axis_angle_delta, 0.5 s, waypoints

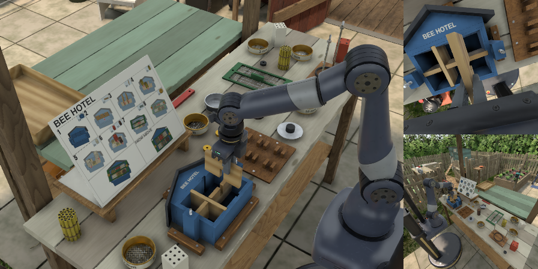R 454 152 178, 0 -1 -100, -10 -99 1, 11. Base. Camera 36 963 1139, 39 -62 -67, -85 -53 0

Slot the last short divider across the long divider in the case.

position: 0.2 0.7 -2.2; rotation: 0.14 0.09 0.99 2.8; gripper: 0.6
